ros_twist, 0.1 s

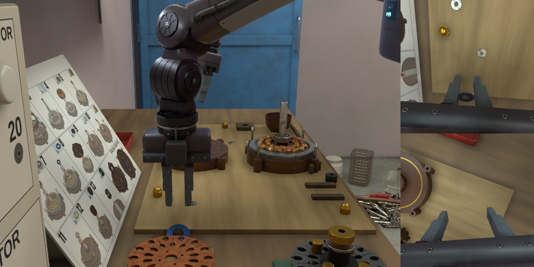R 571 -212 963, 24 11 -96, 42 -91 0, 68. L 593 264 883, 0 0 -100, -100 0 0, 22. Base. Camera 552 954 1214, 0 -96 -29, -100 0 0

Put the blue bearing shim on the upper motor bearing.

right_twist: {linear: {x: 0.000, y: 0.000, z: 0.000}, angular: {x: 0.00, y: 0.00, z: 0.00}}
right_gripper: {position: 0.068}
left_twist: {linear: {x: -0.006, y: 0.078, z: -0.009}, angular: {x: -0.17, y: -0.07, z: 0.00}}
left_gripper: {position: 0.050}
cmd_vel: {linear: {x: 0.000, y: 0.000}, angular: {z: 0.00}}
